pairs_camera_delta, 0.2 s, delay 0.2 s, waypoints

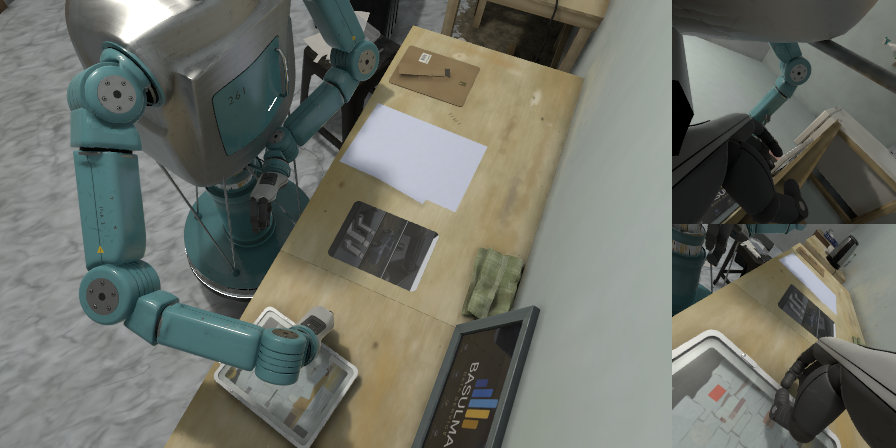R -44 225 932, -5 55 83, 58 -66 47, 0, tips 18 40 106, 18 58 108, 6 45 63. L -168 21 1069, -9 98 16, 8 -15 99, 21, tips 17 -22 107, 17 -72 107, 6 -43 75. Camera 942, -1 -48 -88

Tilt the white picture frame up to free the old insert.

R: position x=-17 y=+29 z=-10 rotation rx=-2.0 ry=-1.3 rz=+0.7 thumb thumb_x=+1 thumb_y=+7 thumb_z=-4 index index_x=+1 index_y=-7 index_z=-4 middle middle_x=+0 middle_y=+0 middle_z=+0 | L: position x=+1 y=-1 z=-1 grip=+1 thumb thumb_x=+0 thumb_y=-2 thumb_z=-1 index index_x=+0 index_y=+0 index_z=+1 middle middle_x=+0 middle_y=+0 middle_z=+0
